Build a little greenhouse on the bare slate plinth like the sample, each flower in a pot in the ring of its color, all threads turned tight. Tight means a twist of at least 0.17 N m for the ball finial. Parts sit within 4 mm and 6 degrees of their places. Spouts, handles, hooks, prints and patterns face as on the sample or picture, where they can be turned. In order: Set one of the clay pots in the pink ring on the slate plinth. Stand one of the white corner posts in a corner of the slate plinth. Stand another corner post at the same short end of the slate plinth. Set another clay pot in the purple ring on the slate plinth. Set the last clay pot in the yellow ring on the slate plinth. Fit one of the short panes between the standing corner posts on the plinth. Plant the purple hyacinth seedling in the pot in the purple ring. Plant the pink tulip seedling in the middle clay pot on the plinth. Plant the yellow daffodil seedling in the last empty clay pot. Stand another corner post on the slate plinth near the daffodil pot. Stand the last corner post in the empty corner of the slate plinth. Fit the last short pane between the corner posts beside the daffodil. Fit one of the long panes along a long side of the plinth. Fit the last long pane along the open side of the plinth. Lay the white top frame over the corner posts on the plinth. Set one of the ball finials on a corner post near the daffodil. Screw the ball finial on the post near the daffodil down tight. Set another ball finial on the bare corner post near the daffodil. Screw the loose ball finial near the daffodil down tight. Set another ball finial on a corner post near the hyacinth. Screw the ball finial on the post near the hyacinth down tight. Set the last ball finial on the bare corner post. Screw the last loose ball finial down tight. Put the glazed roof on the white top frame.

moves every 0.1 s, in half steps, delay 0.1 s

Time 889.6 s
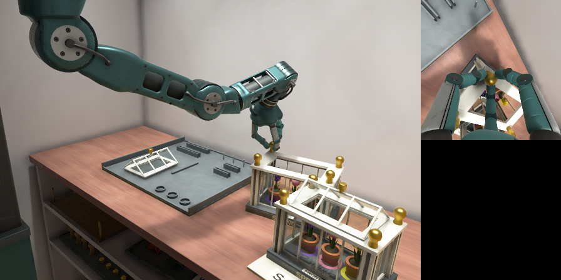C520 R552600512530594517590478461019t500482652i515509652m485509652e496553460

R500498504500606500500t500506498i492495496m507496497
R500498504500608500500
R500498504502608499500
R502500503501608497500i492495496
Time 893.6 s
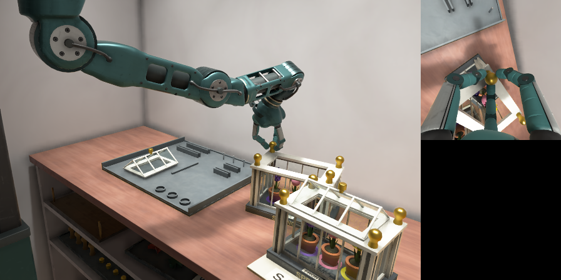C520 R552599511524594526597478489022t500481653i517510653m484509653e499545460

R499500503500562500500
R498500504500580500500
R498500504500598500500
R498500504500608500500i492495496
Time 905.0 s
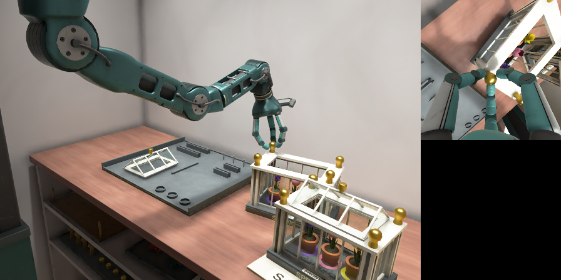C520 R552599512522594472474478406025t500479653i518511652m482510652e487556469

R499500494500394500500t500499500
R500500493498392501500i500500501
R501500495498390501500
R502498496501390502500i501500500m499500500
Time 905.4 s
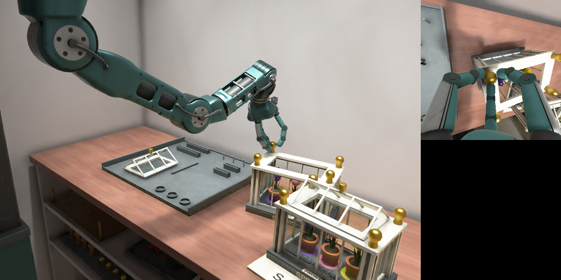C520 R552599511535593494544478413027t500478653i519511653m481511652e489561462

R502500496501392502500
R504500495500394500500
R503500498500408500500
R502498499498430501500
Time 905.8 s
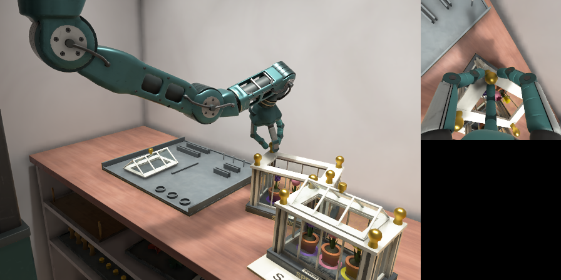C520 R552600511529593520593478469028t500478653i519511653m481511652e496552459

R500498500498460501500
hold
R497502499500498500500
R500500500
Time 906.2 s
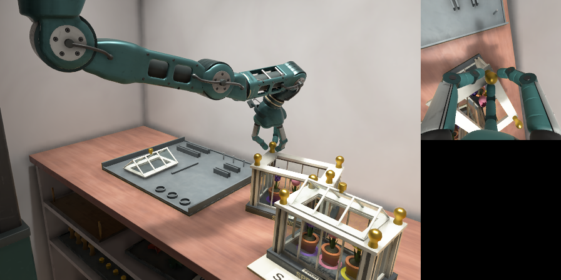C520 R552599511520594528598479502028t500478653i519511653m481511652e501539461

Rt500503500i497498500m502499500
R500498500500504500500t500505500i495497500m504498500
R500500500500506500500t500505500
R498502501500510500500t500505500i499500499m504498500
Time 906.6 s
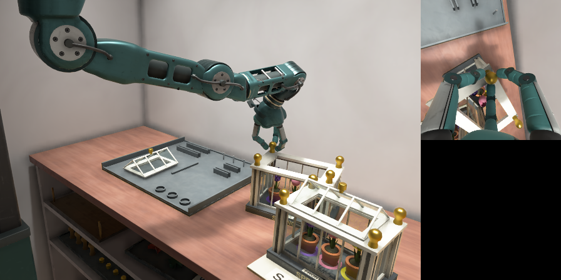C520 R552599511521594528598478501024t500480653i518510653m482510652e501540461

R500502500500514500500t500500499m504498500
R498502501500528500500t500502499i497498499m501500500
R498500501500542500500t500505498i491495497m504498498
R497500502500552500500t500508497i489493496m507496496
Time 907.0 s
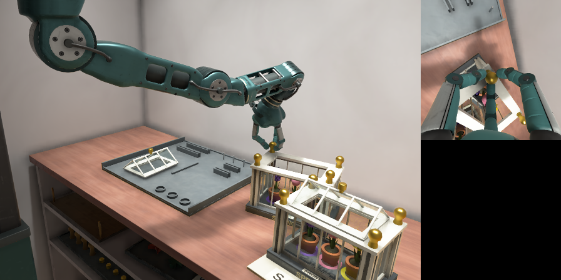C520 R552599511524594526597478489022t500481653i518510653m485509653e499545460

R499500503500562500500t500508497i488493495m508495496
R498500504500580500500i488493494m508495495
R498500504500598500500t500509496m509495495
R499500505500606500500
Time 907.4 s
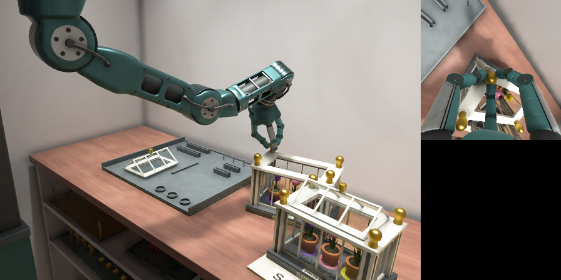C520 R552599511533594512582478447019t500482653i516509653m485509652e494556460

R499500505500608500500i487492494m510495495
R500500504502608499500i488493494
R500500504502608499500i489493494m509495495
R502500503501608502500i488493494m510495495
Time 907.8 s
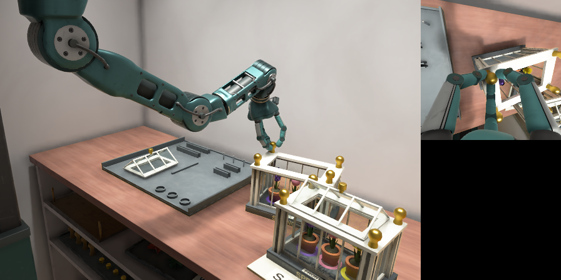C520 R552599512532594486522478405019t500483652i516509653m485509652e488560464

R502500503501604502500i489493494m509495495
R504500502500590500500i487492494m510495495
R503500501499570498500
R500500500500540500500t500508497i489493495m508496496
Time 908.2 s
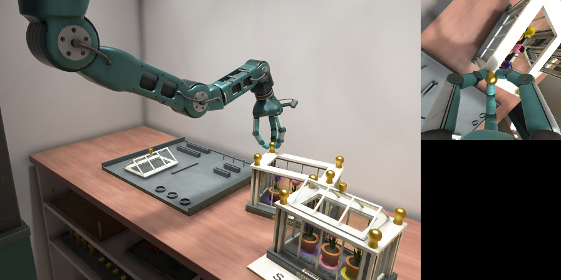C520 R552599512514594469453479414019t500483652i516509653m485509652e488552471

Rt500506498i491494496m507497497
hold
hold
Rt500507497
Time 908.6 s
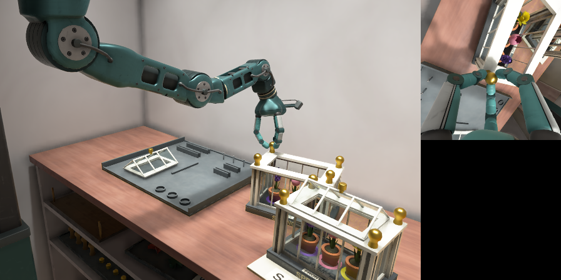C520 R552599512509594467439479424019t500482653i516509653m485509652e488548473

R500500500500498500500t500505498i493496497m505497498
R499500498500494500500t500502499i498498499m502499499
R497500499500486500500t500499500i501500500m499500500
R497500499500474500500t500499500m499501500
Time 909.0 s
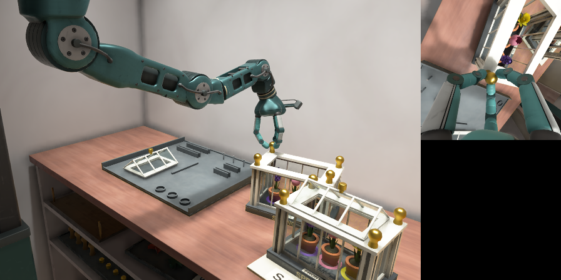C520 R552599512510594467441479422020t500482653i517510653m485509652e488548473

R497502499500462500500t500498500i501501500m498501500
R498500497500450500500t500498500i502501500m498501500
R498500497500438500500t500497500i503502500m497502500
R498500497498418501500m498501500
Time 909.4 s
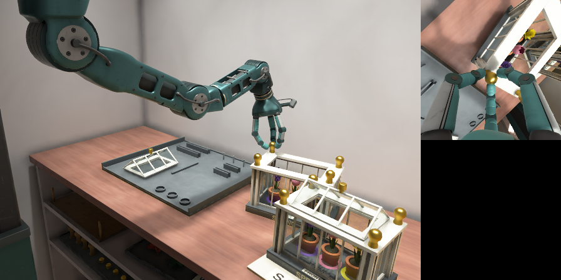C520 R552599512519594472467479408025t500479653i519511653m483510652e487555470

R499502494498400501500i501501499
R499500494500392500500i500500499
R500500493500392500500t500500499m499500500
R501500495500392500500i499500500
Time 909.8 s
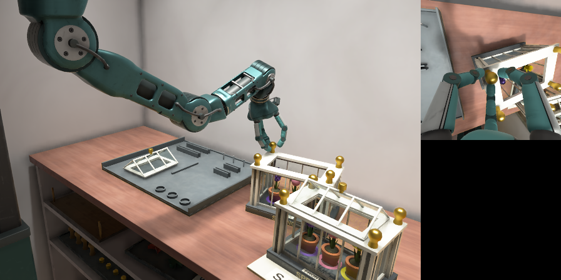C520 R552600512534594491535478409029t500477653i520512653m481511652e488561463

R502500496500390500500
R503500498500390500500
R505498497500394500500
R503498498500410500500
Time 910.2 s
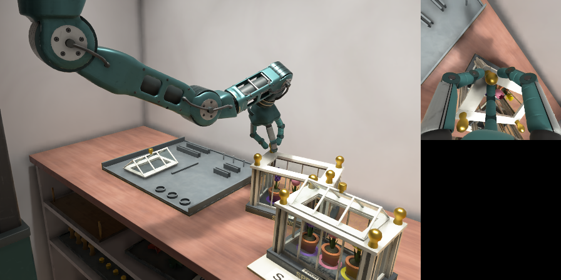C520 R552600511531594517590478461029t500477652i520511653m481511652e494556460

R502498499500428500500
R499500498500458500500
hold
hold
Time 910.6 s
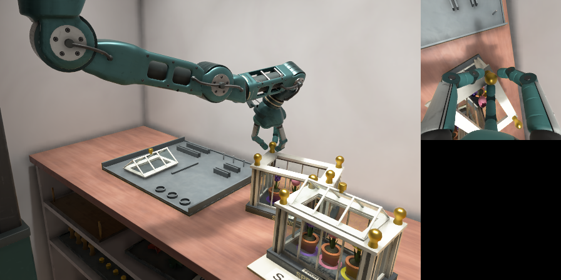C520 R552600511521593529597478502029t500477652i520511653m481511652e501541461

hold
R501500502500504500500t500504500i495497500m504498500
R500500500500506500500
R498500501500510500500t500504500m504498500
R498500501500514500500t500504500i499499499m504498500
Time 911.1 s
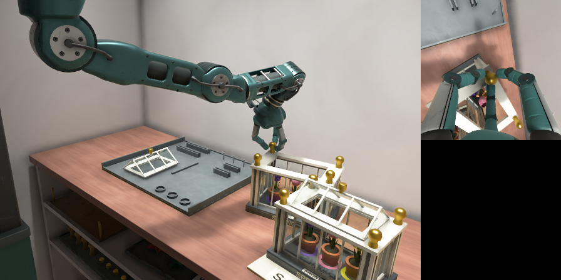C520 R552599511521593528597478500023t500480652i517510653m483510652e500541461

R498500501500528500500t500504500m501500500
R498502501500542500500t500501499i495497498m503498498
R498500504500552500500t500504498i490495496m507496496
R498500504500562500500t500507496i486492494m511494494
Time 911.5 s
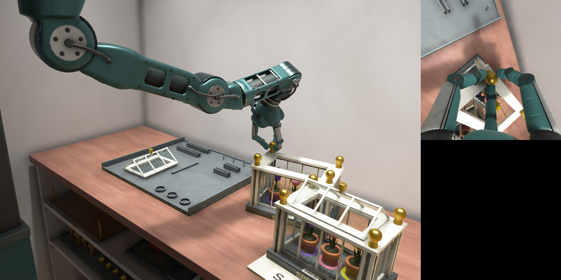C520 R552600511526594524596478481021t500482653i517510653m484509653e498549460

R498500504500580500500t500505497i490494495m508496496
R498500504500598500500t500505498i491495496
R499500505500606500500
R499500505500608500500m508495496
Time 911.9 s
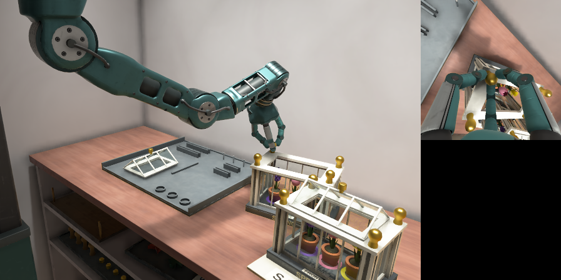C520 R552600512535594506571477434019t500482652i516509653m484509652e492558461

R501500506500608500500t500506497i489494495m509495495
R501500506500608500500t500507497i488493494m511494495
R503500505500608500500
R503500505500606500500
